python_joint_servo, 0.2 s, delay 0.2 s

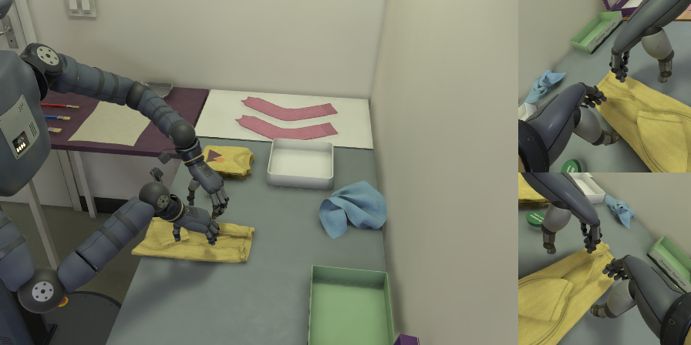R joints 39 20 -52 99 34 -75 35, 524 -2 81, -15 13 -98, 91 40 -8, 68, tips 15 5 124, 21 88 126, 4 88 125, -13 89 122, -28 91 109. L joints 45 40 -59 104 48 -62 34, 529 110 80, -13 -13 -98, -91 41 7, 68, tips 15 -5 125, 21 -88 125, 4 -88 125, -12 -89 122, -27 -87 110. Torso joints 738. Base. Camera 804 -962 1042, -8 79 -60, 99 11 1
right.servo_j([0.685, 0.345, -0.907, 1.725, 0.598, -1.304, 0.609])
right.gripper.move(0.068)
right.move_thumb(0.015, 0.005, 0.124)
right.move_index(0.021, 0.088, 0.126)
right.move_middle(0.004, 0.088, 0.125)
right.move_ring(-0.013, 0.089, 0.122)
right.move_little(-0.028, 0.091, 0.109)
left.servo_j([0.778, 0.704, -1.032, 1.810, 0.838, -1.087, 0.591])
left.gripper.move(0.068)
left.move_thumb(0.015, -0.005, 0.125)
left.move_index(0.021, -0.088, 0.125)
left.move_middle(0.004, -0.088, 0.125)
left.move_ring(-0.012, -0.089, 0.122)
left.move_little(-0.027, -0.087, 0.110)
torso.move(0.738)
base.move(0.000, 0.000, 0.000)

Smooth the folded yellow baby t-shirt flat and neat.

right.servo_j([0.547, 0.402, -0.952, 1.991, 0.465, -1.407, 0.758])
right.move_thumb(0.015, 0.005, 0.125)
right.move_index(0.021, 0.089, 0.126)
right.move_middle(0.004, 0.089, 0.125)
right.move_little(-0.027, 0.091, 0.109)
left.servo_j([0.637, 0.808, -1.039, 2.095, 0.688, -1.153, 0.780])
left.move_thumb(0.015, -0.006, 0.124)
left.move_index(0.021, -0.089, 0.125)
left.move_middle(0.004, -0.089, 0.125)
left.move_little(-0.028, -0.090, 0.108)
